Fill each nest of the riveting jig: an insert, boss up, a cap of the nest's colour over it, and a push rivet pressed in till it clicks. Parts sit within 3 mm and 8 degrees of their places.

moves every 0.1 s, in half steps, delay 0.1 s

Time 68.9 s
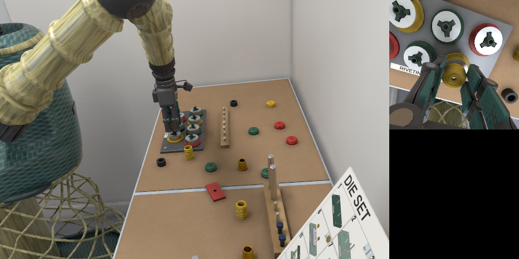C529 R460651531500600501494501400035e462523434

hold
hold
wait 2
R499498503
hold
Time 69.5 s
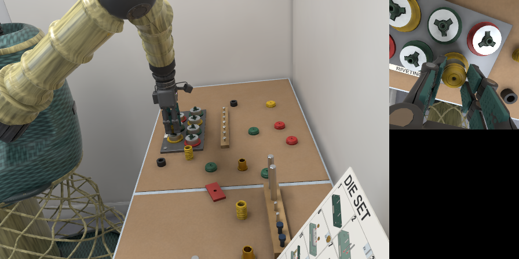C529 R460652531500600500494500400035e462523434

R501500502
hold
hold
hold
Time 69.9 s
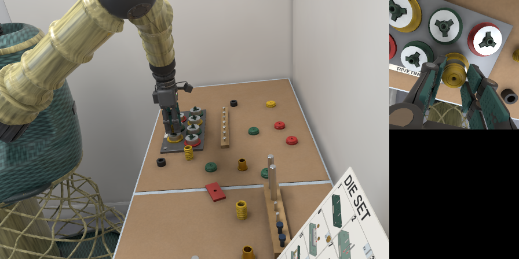C529 R460652531500600500494500400035e462523434

R498500501
R498502501
R498506501
R498510501
R500510500
R500510500
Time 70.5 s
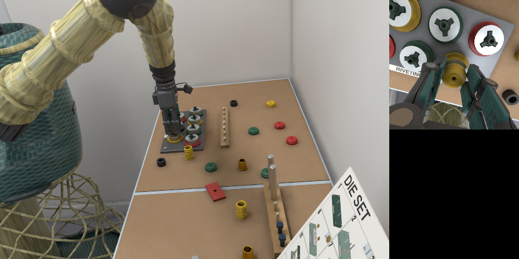C529 R460653531500600500494500400035e463524435

R498512501
R498510501
Re504508498
R500504500
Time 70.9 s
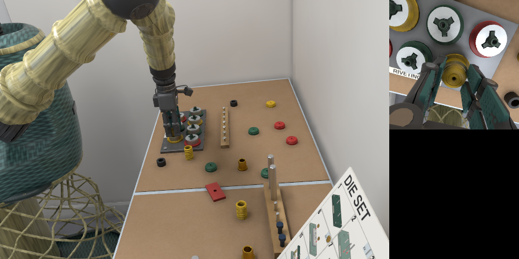C529 R460655531500600500494500400035e464524436

hold
hold
R500500500
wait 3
R500500500500500500513
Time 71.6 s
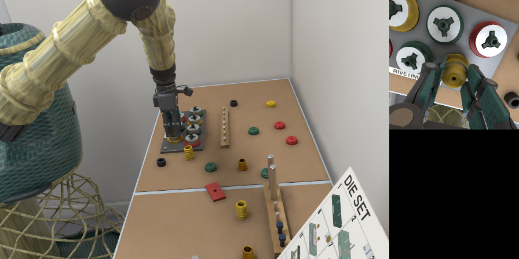C529 R460655531500600500494500400035e464525436

hold
hold
hold
R499498503
R498486501
